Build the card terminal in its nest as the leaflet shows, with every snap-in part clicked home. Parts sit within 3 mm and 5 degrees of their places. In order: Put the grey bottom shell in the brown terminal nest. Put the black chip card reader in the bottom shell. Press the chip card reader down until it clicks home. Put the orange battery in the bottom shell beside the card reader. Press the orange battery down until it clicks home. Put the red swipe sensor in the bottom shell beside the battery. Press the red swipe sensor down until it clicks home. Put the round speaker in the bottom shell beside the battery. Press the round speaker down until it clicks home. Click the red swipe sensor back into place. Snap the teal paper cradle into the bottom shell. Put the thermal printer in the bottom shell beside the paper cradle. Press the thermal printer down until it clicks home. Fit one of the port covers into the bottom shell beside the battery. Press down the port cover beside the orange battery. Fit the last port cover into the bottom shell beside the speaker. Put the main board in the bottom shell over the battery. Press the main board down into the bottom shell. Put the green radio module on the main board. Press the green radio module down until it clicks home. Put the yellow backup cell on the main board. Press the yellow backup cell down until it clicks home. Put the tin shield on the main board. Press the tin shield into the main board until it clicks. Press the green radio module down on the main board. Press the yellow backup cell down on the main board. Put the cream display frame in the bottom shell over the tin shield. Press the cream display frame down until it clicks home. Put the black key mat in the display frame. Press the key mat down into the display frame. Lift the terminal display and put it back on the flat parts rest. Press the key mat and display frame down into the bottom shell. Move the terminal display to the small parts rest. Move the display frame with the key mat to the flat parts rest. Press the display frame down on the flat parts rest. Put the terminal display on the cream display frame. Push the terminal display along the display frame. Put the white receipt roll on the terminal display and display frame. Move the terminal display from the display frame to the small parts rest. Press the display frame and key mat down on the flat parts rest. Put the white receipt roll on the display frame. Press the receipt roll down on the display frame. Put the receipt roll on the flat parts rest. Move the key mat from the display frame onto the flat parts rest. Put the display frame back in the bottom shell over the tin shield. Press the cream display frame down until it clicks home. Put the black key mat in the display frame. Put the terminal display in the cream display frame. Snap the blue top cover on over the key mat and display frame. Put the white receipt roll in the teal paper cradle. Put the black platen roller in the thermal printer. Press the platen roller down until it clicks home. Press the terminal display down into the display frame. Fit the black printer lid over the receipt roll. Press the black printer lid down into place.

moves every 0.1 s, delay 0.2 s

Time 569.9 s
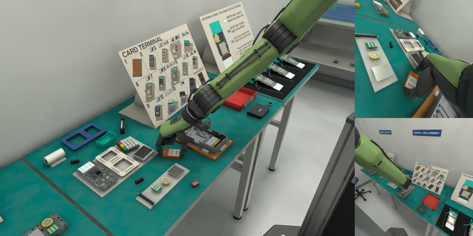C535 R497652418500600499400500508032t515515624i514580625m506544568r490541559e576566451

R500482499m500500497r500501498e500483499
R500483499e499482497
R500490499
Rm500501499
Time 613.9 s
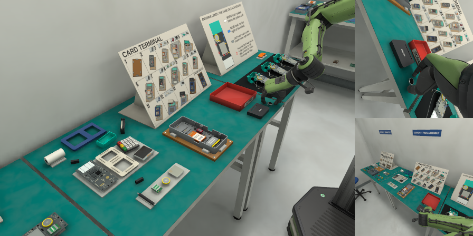C535 R598652497507594532402501518017t515524624i515570626m506544574r490540566e645577543

hold
hold
R501501499
hold
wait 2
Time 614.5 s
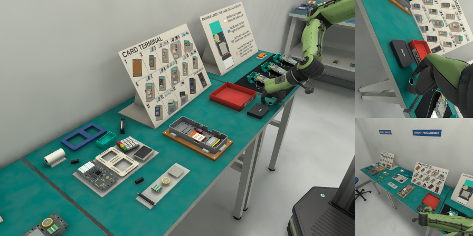C535 R598652497507594532402501518017t515524624i515570626m506544574r490540566e645577543

Rt500505500i500494500
hold
Rt500505500i500493500
Rt500504500i501492499
Rt500504500i501491499
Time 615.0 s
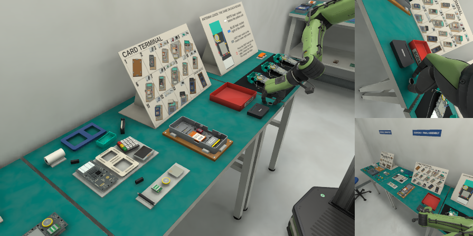C535 R598652497507594532402501518012t515529624i515567626m506544574r490540566e646577543

Rt500504500i501492500
Rt500503499i500496499
Rt500505498i501493497m500500497r500501498
Rr500500497
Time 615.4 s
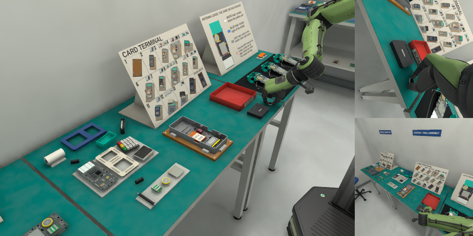C535 R598652497507594532402501518006t515531625i515562627m506544574r490540566e645577543

Rt501508498i501491498m500500497r500500497
Rm500500497r500500497
R500501500500500500500m500500497r500500497
Rm500500497r500501498
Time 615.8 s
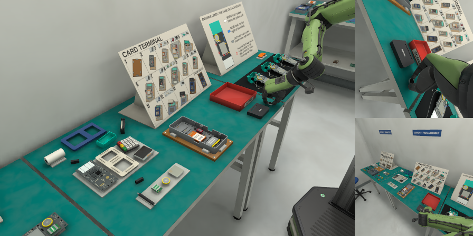C535 R598652497507594532402501518006t515532624i515561626m507544571r490540562e646577543

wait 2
R500500500
R500495500m500500498r500501499e502494500
R500490500e502489500
R500489500t501504499i501495498m500500499e501489500
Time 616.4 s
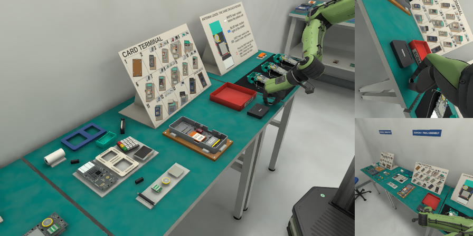C535 R598652497507594532402501518005t515532624i515561626m507544568r490541560e645577543

Rm500500501r500499501
hold
Rt499500502i499501502m499500508r500498507
hold
